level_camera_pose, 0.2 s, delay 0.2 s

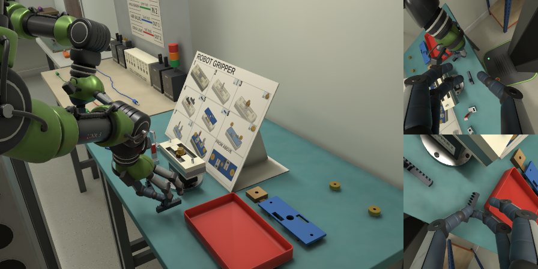R -130 532 746, 46 87 16, 86 -39 -34, 13, tips 0 -4 143, 12 41 147, -12 11 147. L -264 393 831, 36 81 -46, -89 44 9, 33, tips 0 20 146, 12 -40 147, -12 -20 147. Base. Camera 584, -3 45 89, 100 7 0
R467633437546587516586461466013t500500500i500500500m500500500 L434598458536581454411544509033t500500500i500500500m500500500 B500500500

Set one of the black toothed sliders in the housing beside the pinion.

R469620440543587525590458489000t500506497m500488495
